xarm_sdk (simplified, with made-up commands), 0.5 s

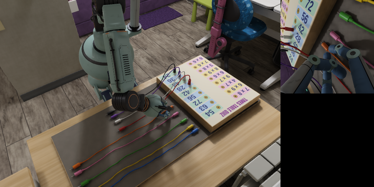R 476 -1 49, -1 73 -68, 0 -68 -73, 18, tips 0 28 102, 11 6 146, -10 6 147. Base. Camera 948 -386 780, -61 34 -72, 54 84 -7
arm.set_servo_cartesian([476.3, -1.2, 48.9, -133.0, 0.3, 0.3])
arm.set_gripper_position(110)
arm.move_thumb(0.0, 27.9, 102.3)
arm.move_index(10.6, 5.9, 146.4)
arm.move_middle(-10.2, 5.7, 146.7)
base.move(0.0, 0.0, 0.0)

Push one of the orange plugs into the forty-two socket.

arm.set_servo_cartesian([469.6, 5.9, 39.4, -133.1, 0.2, 1.3])
arm.move_thumb(0.0, 28.0, 101.9)
arm.move_index(11.0, 6.1, 146.2)
arm.move_middle(-10.2, 5.6, 146.7)
base.move(-0.1, -0.1, 0.0)
